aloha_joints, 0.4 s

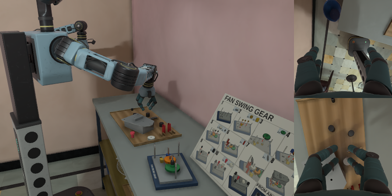R joints 53 61 -67 106 80 -70 59, 463 -218 98, 9 29 -95, 95 -32 -1, 23, tips 19 -20 131, 19 19 131, -19 19 131, -19 -19 131. L joints 114 89 -96 129 -78 103 -48, 342 334 297, 0 0 -100, 0 -100 0, 112, tips 19 66 131, 19 -66 131, -19 -66 131, -19 66 131. Torso joints 743. Base. Camera -239 -1246 555, 54 78 -31, 82 -57 -1
[1.983, 1.553, -1.672, 2.257, -1.365, 1.805, -0.842, 1.00, 0.019, 0.066, 0.131, 0.019, -0.066, 0.131, -0.019, -0.066, 0.131, -0.019, 0.066, 0.131, 0.923, 1.069, -1.174, 1.849, 1.400, -1.219, 1.024, 0.20, 0.019, -0.020, 0.131, 0.019, 0.019, 0.131, -0.019, 0.019, 0.131, -0.019, -0.019, 0.131, 0.743, 0.000, 0.000, 0.000]

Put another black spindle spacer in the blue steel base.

[1.982, 1.555, -1.673, 2.259, -1.365, 1.803, -0.843, 1.00, 0.019, 0.066, 0.131, 0.019, -0.066, 0.131, -0.019, -0.066, 0.131, -0.019, 0.066, 0.131, 1.009, 0.659, -1.272, 1.670, 1.230, -1.326, 1.161, 0.20, 0.019, -0.020, 0.131, 0.019, 0.019, 0.131, -0.019, 0.019, 0.131, -0.019, -0.020, 0.131, 0.744, 0.000, 0.000, 0.000]
